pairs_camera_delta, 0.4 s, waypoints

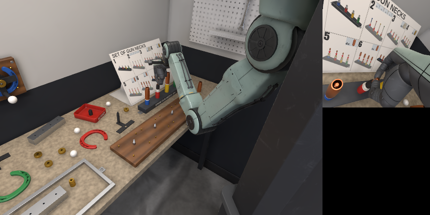R -14 -136 1102, -5 81 58, -27 -57 78, 0, tips 24 43 128, 25 66 131, 8 52 82, -14 49 73. Base. Camera 644, 5 -82 -57

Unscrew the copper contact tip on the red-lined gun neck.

position x=-2 y=+0 z=+1 rotation rx=+0.9 ry=-26.9 rz=-19.1 grip=+1 thumb thumb_x=+3 thumb_y=+24 thumb_z=-15 index index_x=+6 index_y=-25 index_z=-18 middle middle_x=+0 middle_y=+1 middle_z=-5 ring ring_x=+0 ring_y=+2 ring_z=-5
